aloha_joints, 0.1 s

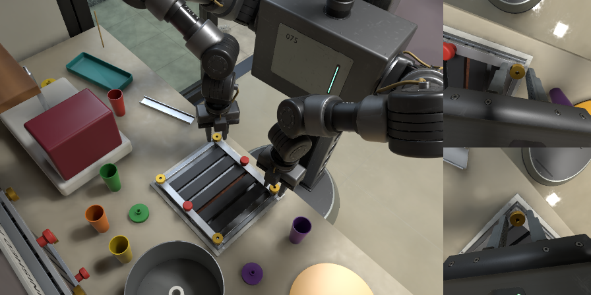R joints 124 12 -117 135 -54 11 157, 364 -116 48, 0 0 -100, -78 63 0, 34. L joints 126 10 -123 129 -49 12 -157, 390 107 47, 0 0 -100, 1 100 0, 34. Torso joints 630. Base. Camera 855 281 886, -46 -35 -82, -64 77 3
[2.198, 0.173, -2.144, 2.259, -0.854, 0.218, -2.737, 0.31, 2.156, 0.214, -2.045, 2.360, -0.946, 0.184, 2.748, 0.31, 0.630, 0.000, 0.000, 0.000]

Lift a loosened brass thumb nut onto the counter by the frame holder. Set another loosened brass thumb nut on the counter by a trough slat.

[2.199, 0.173, -2.145, 2.252, -0.853, 0.232, -2.437, 0.16, 2.158, 0.216, -2.047, 2.357, -0.940, 0.193, 2.447, 0.16, 0.629, 0.000, 0.000, 0.000]
